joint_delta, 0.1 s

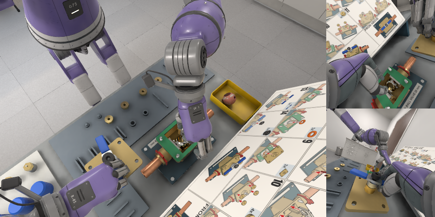R joints 113 51 -122 72 -3 58 82, 519 -184 143, -7 46 -89, 25 87 43, 0, tips 16 45 121, 24 52 124, 5 41 118, -11 43 56. L joints 82 22 -67 91 44 -75 42, 555 -3 115, -9 0 -100, -93 35 9, 41, tips 15 -15 124, 17 -48 125, 4 -94 118, -12 -83 112. Torso joints 471. Base. Camera 655 -160 605, -37 30 -88, 66 75 -2

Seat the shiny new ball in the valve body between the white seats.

R504500498501499502507500t501527486i494479488m499492493r500501501 L499501500502500500501504t500500500i500501500m500492502r500492502 B500500500
